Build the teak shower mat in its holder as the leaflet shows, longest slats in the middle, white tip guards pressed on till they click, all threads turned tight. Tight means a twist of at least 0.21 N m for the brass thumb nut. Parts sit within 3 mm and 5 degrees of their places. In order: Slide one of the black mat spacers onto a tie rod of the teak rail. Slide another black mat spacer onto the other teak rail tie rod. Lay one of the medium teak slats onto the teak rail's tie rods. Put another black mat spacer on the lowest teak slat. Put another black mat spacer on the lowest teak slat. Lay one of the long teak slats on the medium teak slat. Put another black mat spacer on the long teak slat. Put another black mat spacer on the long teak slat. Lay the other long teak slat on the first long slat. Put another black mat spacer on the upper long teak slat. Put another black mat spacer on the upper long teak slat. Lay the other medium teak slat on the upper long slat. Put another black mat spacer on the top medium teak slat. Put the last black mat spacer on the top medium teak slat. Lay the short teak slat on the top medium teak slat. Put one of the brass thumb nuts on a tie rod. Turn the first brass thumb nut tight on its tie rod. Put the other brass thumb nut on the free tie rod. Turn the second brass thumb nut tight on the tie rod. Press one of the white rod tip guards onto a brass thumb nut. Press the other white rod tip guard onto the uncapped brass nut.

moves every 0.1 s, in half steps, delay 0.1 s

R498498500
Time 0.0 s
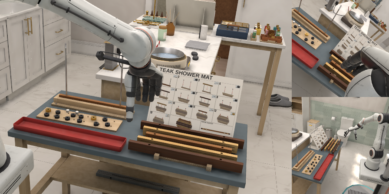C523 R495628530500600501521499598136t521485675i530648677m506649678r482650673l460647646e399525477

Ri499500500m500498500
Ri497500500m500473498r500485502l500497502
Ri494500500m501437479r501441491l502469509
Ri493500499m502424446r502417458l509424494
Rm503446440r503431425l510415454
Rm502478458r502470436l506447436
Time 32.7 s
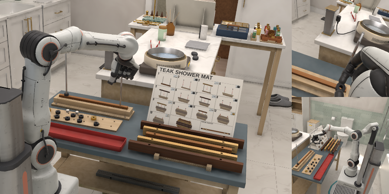C523 R468653648468594512533500594008t524545654i526584656m509564589r485560580l469559573e417583529

R522396513
R524404520500502500500
R526426532500502500500
R526448542
R523472552
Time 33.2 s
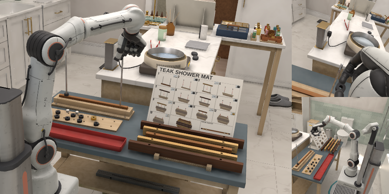C523 R474626653469594513536499593008t524545654i526584656m509564589r485560580l469559573e421584535

R521486554
R518498549502502500500
R514500538502502500500
R508500520t502506498r500501499l500500499
hold
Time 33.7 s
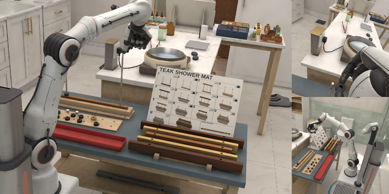C523 R480623666468594512536500593008t524545654i526584656m509564589r485560580l469559573e431589547

hold
R498498498
hold
R494498501
R491498502
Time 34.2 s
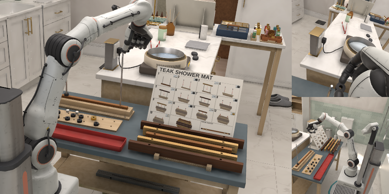C523 R480623667468594513536500593007t525545654i526584656m509564589r486561579l468559572e431589548

R489498504
R489498504
R489498504
R491498502
R491498502
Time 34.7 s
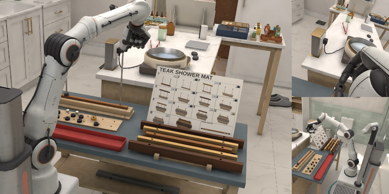C523 R478623668469594513536500593007t525545654i526584656m509564589r486561579l468559572e430589548

R489500502
R489502502
R492504500
R496506499
R498508500
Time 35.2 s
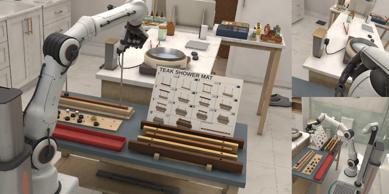C523 R476624669469594513536500593007t525545654i526584656m509564589r486561579l468559572e429589548

R500508498
R500508498
R500508498
R498508498
R498508498
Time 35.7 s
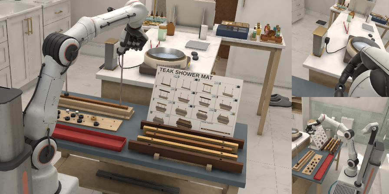C523 R476626670468594513536500593007t525545654i526584656m509564589r486561579l468559572e429589547

R498508498
R498510498
R498510498
R500508498
R500508498
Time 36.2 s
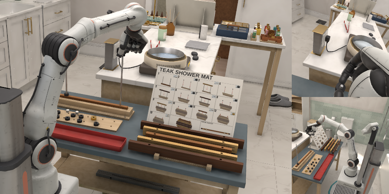C523 R475630670468594513536500593007t525545654i526584656m509564589r486561579l468559572e428588547

R500508498
R498508498
R498504498
hold
hold
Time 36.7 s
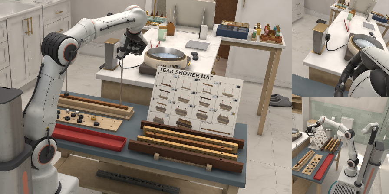C523 R476632670468594513536500593007t525545654i526584656m509564589r486561579l468559572e428588546

R500512498
R500530498
R498554498
R498570498
R500586498
